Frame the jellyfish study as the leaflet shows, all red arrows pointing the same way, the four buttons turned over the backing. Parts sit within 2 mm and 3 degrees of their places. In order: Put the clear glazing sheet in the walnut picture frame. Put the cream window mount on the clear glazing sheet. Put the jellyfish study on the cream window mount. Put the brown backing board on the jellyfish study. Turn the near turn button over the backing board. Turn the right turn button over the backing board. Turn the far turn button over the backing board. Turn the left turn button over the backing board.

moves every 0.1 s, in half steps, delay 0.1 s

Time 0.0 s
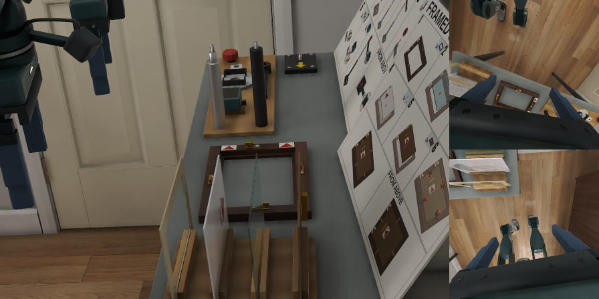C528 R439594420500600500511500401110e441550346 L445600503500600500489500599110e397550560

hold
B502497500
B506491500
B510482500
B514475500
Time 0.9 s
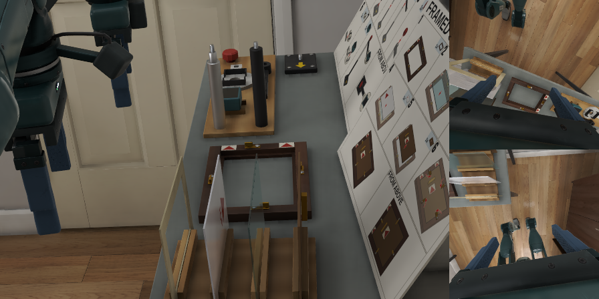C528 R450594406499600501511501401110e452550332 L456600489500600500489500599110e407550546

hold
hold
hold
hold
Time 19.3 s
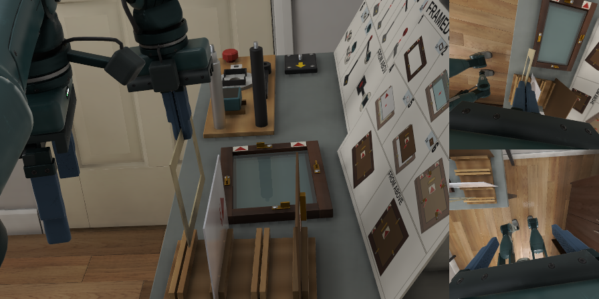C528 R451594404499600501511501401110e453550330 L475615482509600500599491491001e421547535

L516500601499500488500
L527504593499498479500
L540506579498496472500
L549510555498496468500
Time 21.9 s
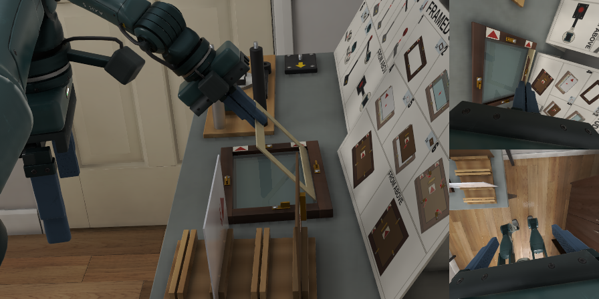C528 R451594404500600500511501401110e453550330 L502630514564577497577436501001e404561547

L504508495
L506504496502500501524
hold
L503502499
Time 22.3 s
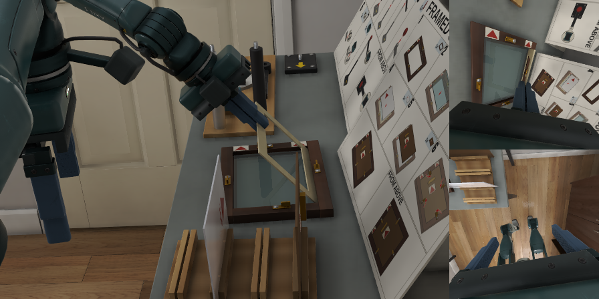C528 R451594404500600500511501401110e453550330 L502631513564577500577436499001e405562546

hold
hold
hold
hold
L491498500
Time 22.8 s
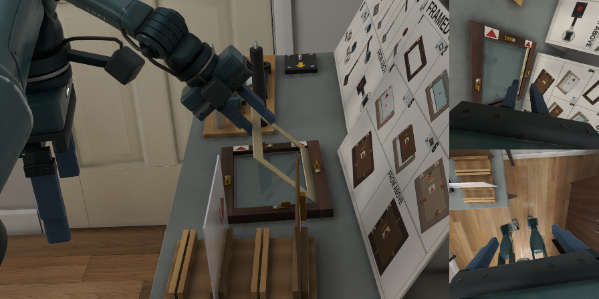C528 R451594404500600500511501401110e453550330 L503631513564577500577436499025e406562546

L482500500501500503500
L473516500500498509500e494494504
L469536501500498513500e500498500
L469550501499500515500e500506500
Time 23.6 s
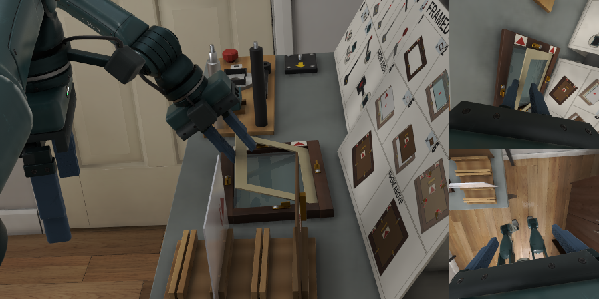C528 R451593404500600500511501401110e453549330 L493643513553585500585447499025e406563546

L491510500
L488500501
L487498500
L491498500
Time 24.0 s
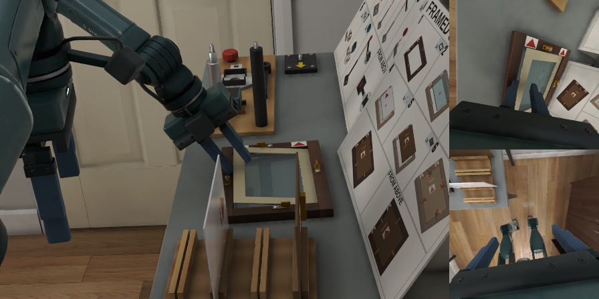C528 R451594404500600500511501401110e453550330 L490647513550586500586450499025e405564546

hold
hold
L500500500
L501496498
L498482490502500505500
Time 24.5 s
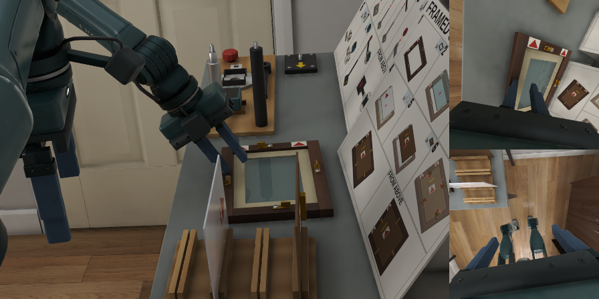C528 R451594404500600500511501401110e453550330 L490647513550586500586450499025e405564546

L496462480501502512500
L495436469500502518500
L495420460500504522500e525460490
L495412455501504525500e531452482
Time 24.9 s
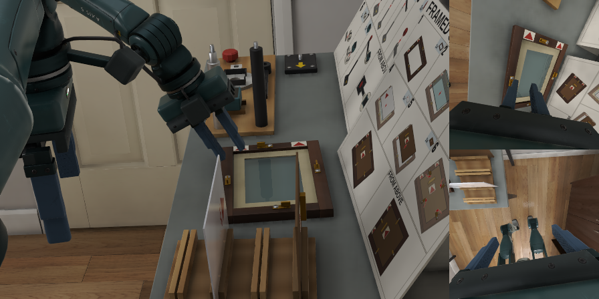C528 R451594404500600500511500401110e453550330 L489637508542591500591458498025e406561546

L495410451501504525500
L492416443501504525500
L493426432501504525500
L492450419501504525500
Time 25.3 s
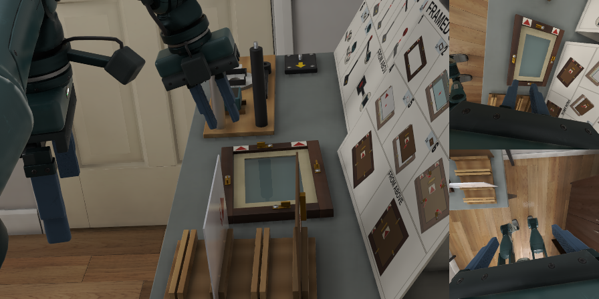C528 R451594404500600500511500401110e453550330 L488619497525597500597475495025e413552541

L492472405500502522500
L493492399502502519500
L494504397501502516500
L494510397499502515500e557496432
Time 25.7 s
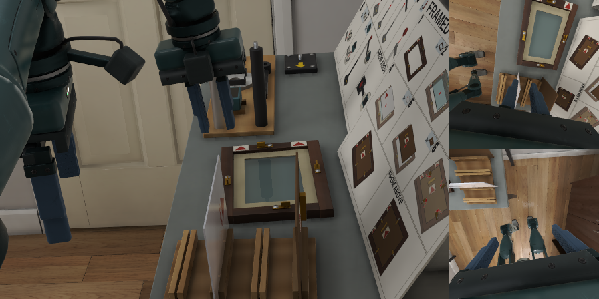C528 R451594404500600500511500401110e453550330 L486614477510599501599490493025e426547530

L494512402500502513500
L496508420501502512500
L497506441500502509500
L498502468
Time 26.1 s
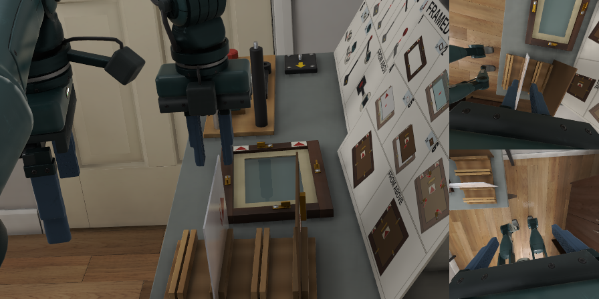C528 R451594404500600500511500401110e453549330 L485616459500600501600500492025e437547516

hold
hold
hold
hold
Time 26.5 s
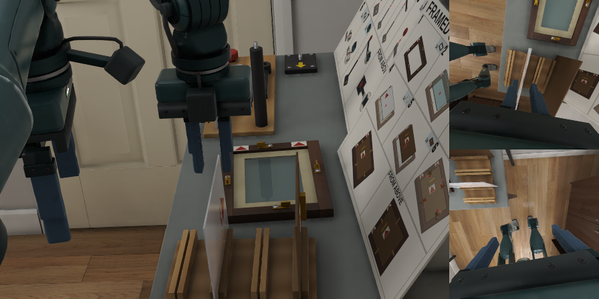C528 R451594404500600500511501401110e453550330 L485616456499600501600501491025e439548513

hold
L502518501
L502536501
L499544502
L499540502
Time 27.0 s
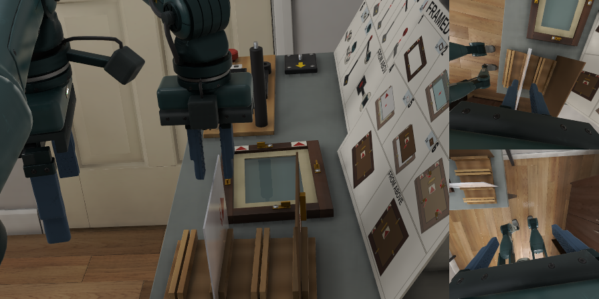C528 R451594404500600500511501401110e453550330 L485619456500600501600501491025e439550512

L500524500
hold
hold
L500500500500500500475
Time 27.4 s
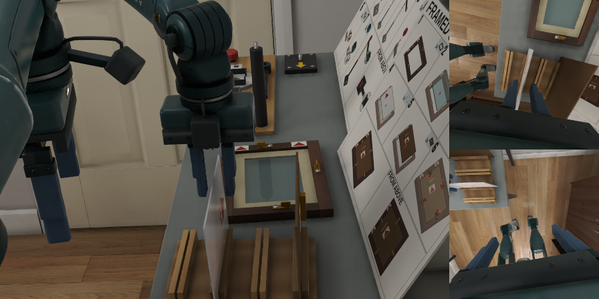C528 R451594404500600500511501401110e453549330 L485625456500600501600501491025e439552512

hold
hold
hold
hold
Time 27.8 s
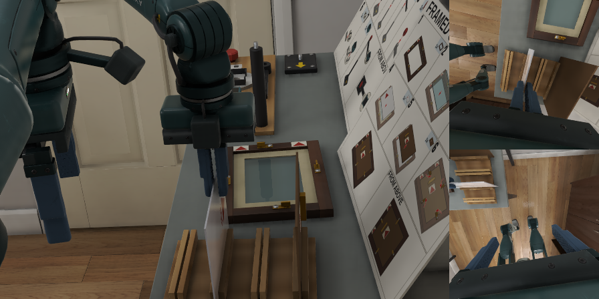C528 R451594404500600500511501401110e453550330 L485625456500600501600501491002e439552512

hold
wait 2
L500476500
L499454506
L504452538500500496500
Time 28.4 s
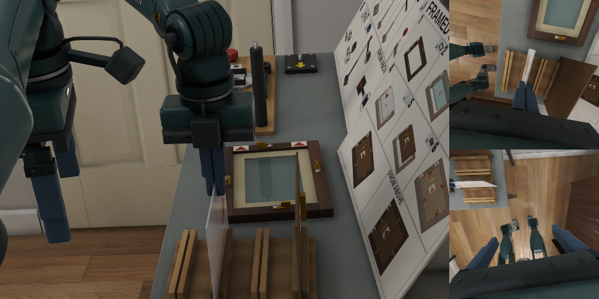C528 R451594404500600500511501401110e453550330 L485623456499600501600501491001e439552512

L507466572500500491500
L511482598499500488500
L511494607499500488500
L512500610499500488500e445498564
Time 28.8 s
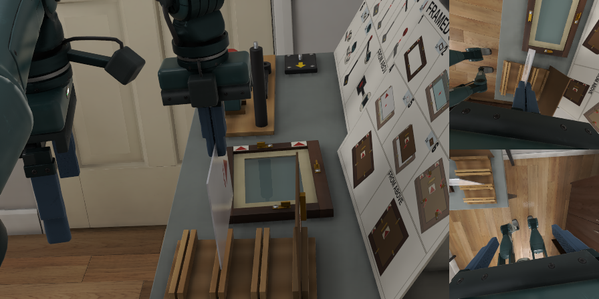C528 R451594404500600501511501401110e453550330 L486616469505600500599495491001e433548522

L513500608500500487500
L517500608498498481500
L520504603499498475500
L524508580497496470500
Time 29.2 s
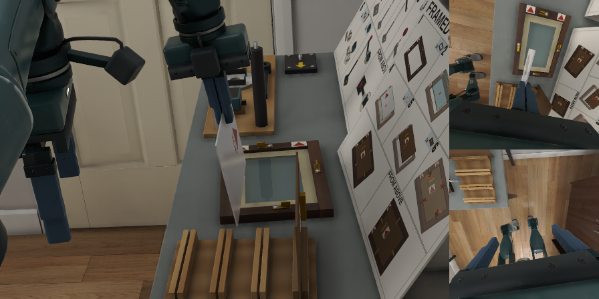C528 R451594404500600501511501401110e453550330 L489616492516599499598484492001e420549536

L529512556497494465500
L531514542496494462500
L531518537496494462500
L531522533495494464500
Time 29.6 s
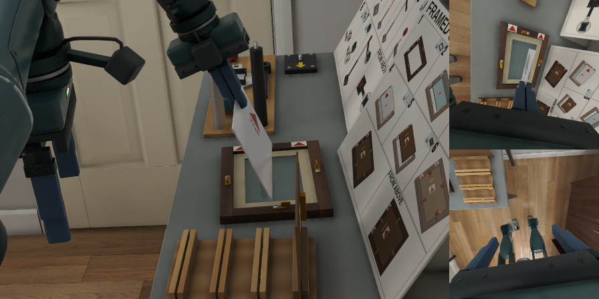C528 R451594404500600501511501401110e453550330 L495618506539592498592461496001e409553544

L528528529496494467500
L521534521498496472500
L513536515499496479500
L505524507499498488500
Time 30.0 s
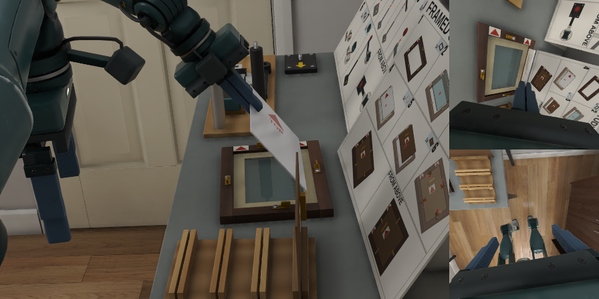C528 R451594404500600501511501401110e453550330 L501624513560580498580440500001e404559547

hold
hold
L500500500
hold
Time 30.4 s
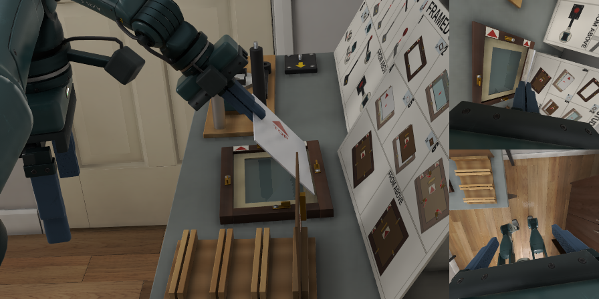C528 R451594404500600500511501401110e453550330 L501627513564577498577436501001e403561547

L503506499498500499500e503496499
L503510499
L503512499
L500514500
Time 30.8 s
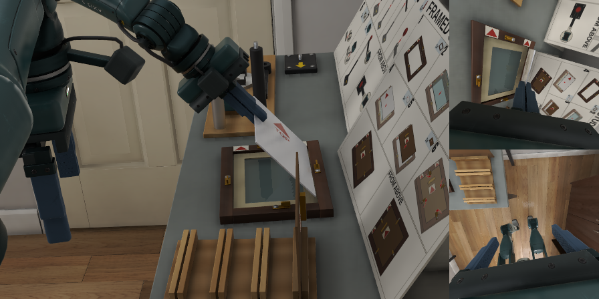C528 R451594404500600500511501401110e453549330 L502628513564576497577436502001e404560547

L501508503
L502502505
hold
L501500503
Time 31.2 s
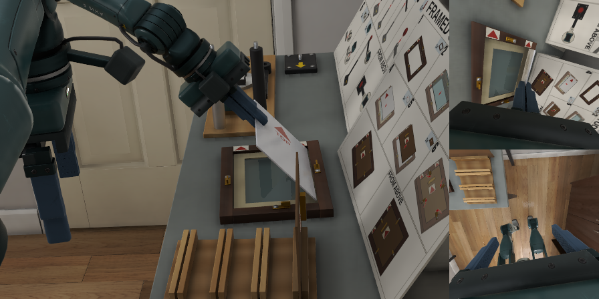C528 R451594404500600500511501401110e453549330 L502630514564577497577436502001e404561547

L500502500504500500500
L502504496507500499500
L504504495507500499500
L506502496503500499524
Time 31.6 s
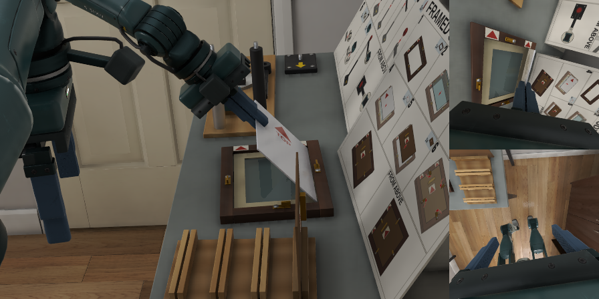C528 R451594404500600500511501401110e453549330 L502630514565576499576435500001e405561546

hold
L503502499
L500502500
hold
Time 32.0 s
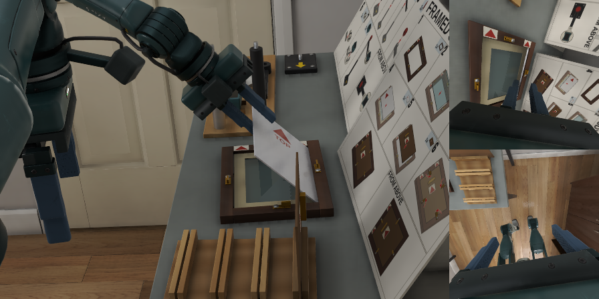C528 R451594404500600500511501401110e453549330 L503631513565576500576435499025e406562546

hold
hold
L491498500501500503500
L479500501500500504500
L471514501500500509500
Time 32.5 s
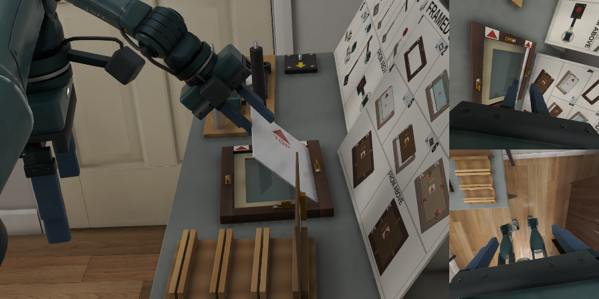C528 R451594404500600500511501401110e453549330 L502631513564577500577436499025e405562546

L466536501500500513500
L467554500499500515500e503504499
L471560500499500515500
L480556499501500516500
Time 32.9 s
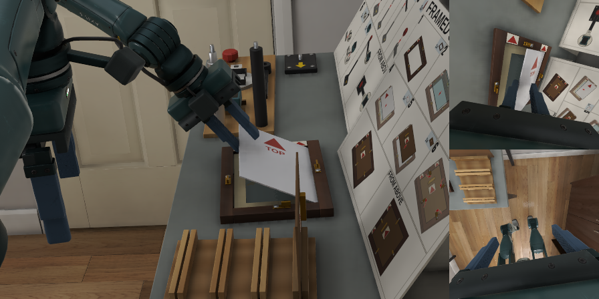C528 R451594404500600500511501401110e453550330 L495639514557582500582443499025e404562547

L485548499500500513500
L491528500
L491510500501500503500
L488500501
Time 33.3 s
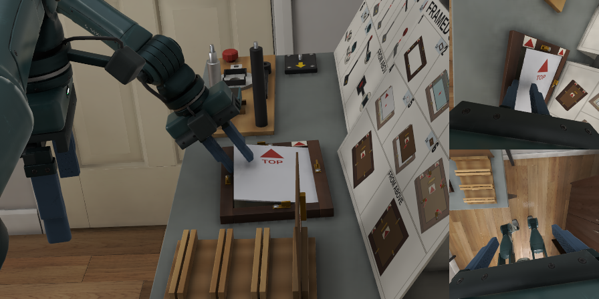C528 R451594404500600500511501401110e453550330 L492647513550586500586450499025e406564545

L487498500
L491498500
hold
hold
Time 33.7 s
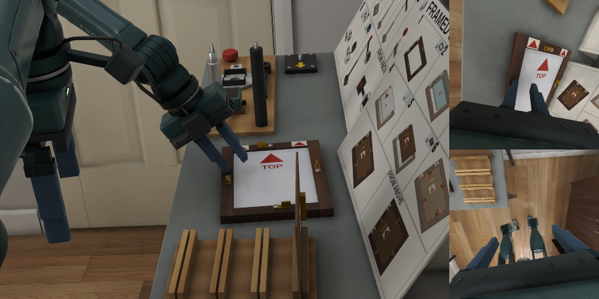C528 R451594404500600500511501401110e453550330 L490647514550587500587450499025e405564546

hold
L505480489499500506500
L509456477499502511500
L515432463500502518500e535464483
Re500496500 L519418456502504523500e545456475
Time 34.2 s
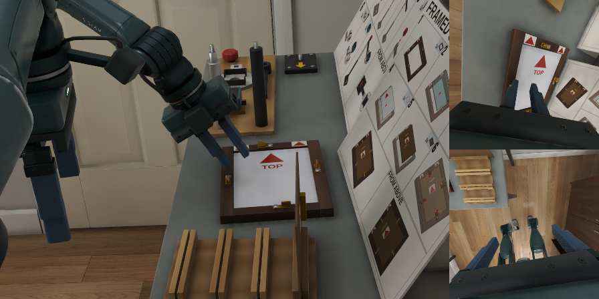C528 R451594404500600500511500401110e453550330 L491642511547588500588453499025e406563546

L522408450501504525500e550456469
L521408448501504525500e554458462
L524416441501504525500
L527428429501504525500
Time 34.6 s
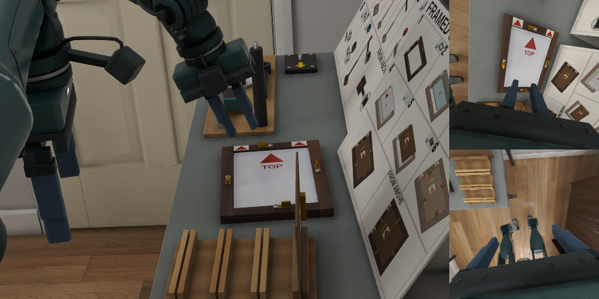C528 R451594404500600500511500401110e453549330 L495624501531595500595469496025e416553539

L530454415500504522500
L533478403501502521500
L533498398501502516500
L532506396500502513500
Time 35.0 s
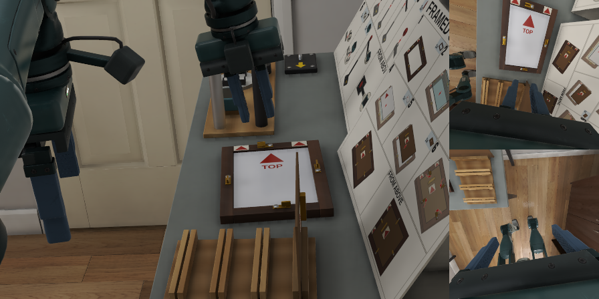C528 R451594404500600500511500401110e453549330 L501614484514599500599486493025e431549524

L531510397500502513500
L532510400500502513500
L527508415501502512500
L520506439501502507500
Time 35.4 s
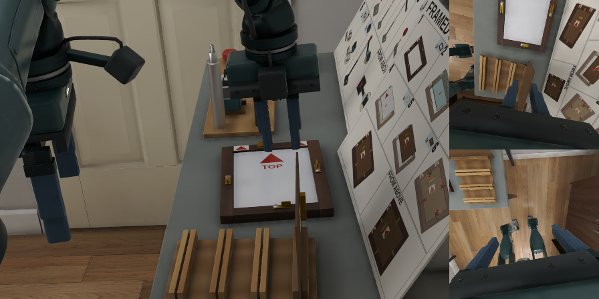C528 R451594404500600500511500401110e453549330 L508615462503600500600497492025e444551502

L511504468501500503500
hold
hold
hold
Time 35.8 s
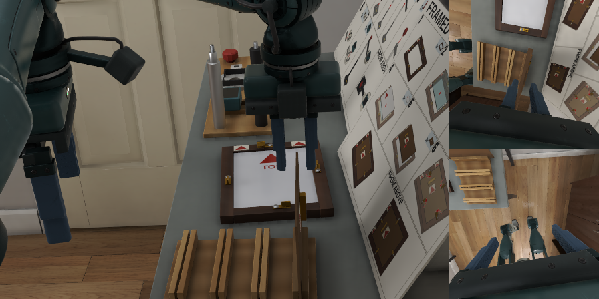C528 R451594404500600500511500401110e453549330 L511616454499600501600501492025e447553491

hold
hold
L502516501
L500534500
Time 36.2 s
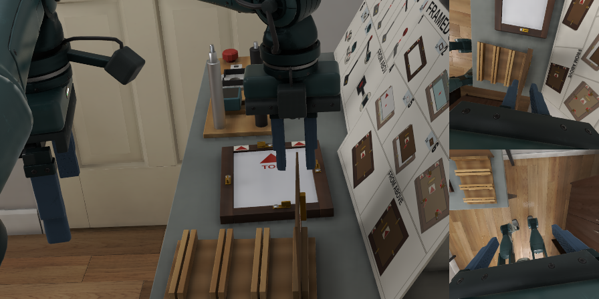C528 R451594404500600500511501401110e453549330 L511616454500600501600500492025e447553491

L500544500
L500538500
L500524500
hold
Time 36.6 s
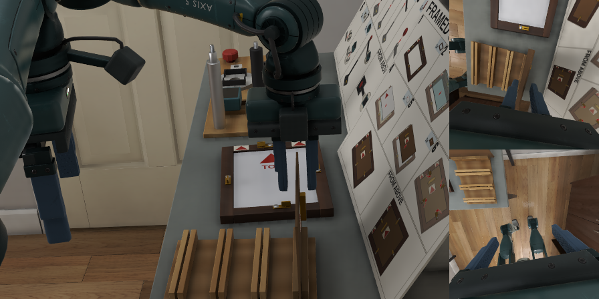C528 R451594404500600500511501401110e453549330 L511624454500600501600500492025e447557491

hold
L500500500500502500475
hold
L500500500500500500500
hold
